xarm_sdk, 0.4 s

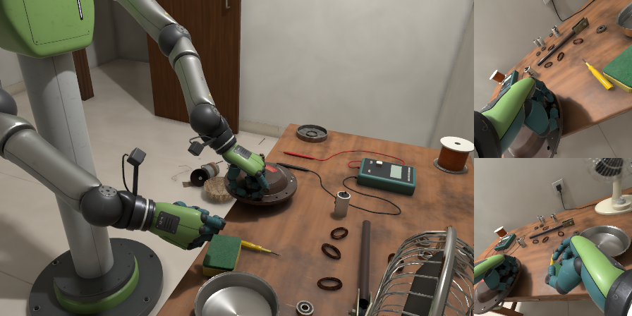R 731 -152 821, 8 86 -51, 100 -7 3, 5, tips 18 33 107, 18 61 108, 6 44 74, -10 40 66, -22 39 59. L 719 16 765, 9 1 -100, -97 -24 -9, 6, tips 17 -31 106, 18 -62 108, 7 -43 70, -10 -41 62, -22 -39 56. Camera 1103 -649 1318, -47 73 -50, 84 54 1
right.set_servo_cartesian([731.5, -152.4, 820.8, 176.7, -59.6, 88.8])
right.set_gripper_position(42)
right.move_thumb(17.6, 32.7, 106.8)
right.move_index(17.9, 61.0, 107.9)
right.move_middle(6.4, 43.6, 74.0)
right.move_ring(-10.2, 40.5, 65.5)
right.move_little(-21.8, 39.1, 59.3)
left.set_servo_cartesian([718.9, 15.6, 764.6, -174.8, -0.6, -76.2])
left.set_gripper_position(53)
left.move_thumb(17.1, -31.4, 105.8)
left.move_index(18.1, -61.6, 107.7)
left.move_middle(6.7, -43.2, 69.7)
left.move_ring(-9.6, -41.3, 62.2)
left.move_little(-21.7, -39.5, 56.2)

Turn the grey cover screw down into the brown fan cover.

right.set_servo_cartesian([731.4, -152.6, 820.8, 176.7, -59.6, 88.7])
right.set_gripper_position(43)
right.move_thumb(17.7, 31.8, 106.8)
right.move_index(18.0, 61.4, 107.8)
right.move_middle(6.3, 43.6, 73.7)
right.move_ring(-10.2, 40.5, 65.7)
right.move_little(-21.6, 39.0, 59.2)
left.set_servo_cartesian([716.9, 16.9, 764.1, -174.7, 0.1, -60.2])
left.set_gripper_position(69)
left.move_thumb(17.1, -30.4, 105.8)
left.move_index(17.8, -63.5, 107.7)
left.move_middle(6.7, -43.2, 73.7)
left.move_ring(-9.6, -41.2, 65.0)
left.move_little(-21.8, -39.4, 59.0)
